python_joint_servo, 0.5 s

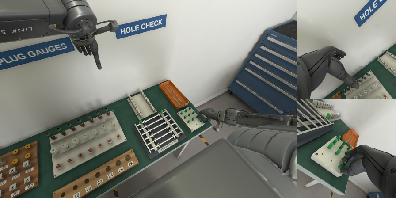R joints -54 70 6 95 19 -2 50, 303 -501 875, 7 0 -100, 100 2 7, 15, tips 13 26 105, 20 53 106, 5 53 105, -8 34 55, -18 33 50. L joints 120 6 -110 84 -95 69 -99, 562 -65 1278, 0 0 -100, -100 0 0, 81, tips 13 10 103, 18 -89 104, 3 -90 105, -11 -90 102, -24 -88 86. Torso joints 892. Base. Head -29 52. Camera 119 -39 1556, 54 -30 -79, -48 -88 0
right.servo_j([-0.949, 1.217, 0.096, 1.651, 0.327, -0.039, 0.879])
right.gripper.move(0.015)
right.move_thumb(0.013, 0.026, 0.105)
right.move_index(0.020, 0.053, 0.106)
right.move_middle(0.005, 0.053, 0.105)
right.move_ring(-0.008, 0.034, 0.055)
right.move_little(-0.018, 0.033, 0.050)
left.servo_j([2.098, 0.098, -1.920, 1.474, -1.659, 1.202, -1.728])
left.gripper.move(0.081)
left.move_thumb(0.013, 0.010, 0.103)
left.move_index(0.018, -0.089, 0.104)
left.move_middle(0.003, -0.090, 0.105)
left.move_ring(-0.011, -0.090, 0.102)
left.move_little(-0.024, -0.088, 0.086)
torso.move(0.892)
base.move(0.000, 0.000, 0.000)
head.move(-0.499, 0.901)

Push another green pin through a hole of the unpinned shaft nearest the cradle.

right.servo_j([-0.916, 1.212, 0.065, 1.637, 0.325, -0.035, 0.875])
right.gripper.move(0.013)
right.move_thumb(0.013, 0.028, 0.105)
right.move_index(0.019, 0.051, 0.106)
right.move_middle(0.004, 0.050, 0.105)
right.move_little(-0.018, 0.033, 0.049)
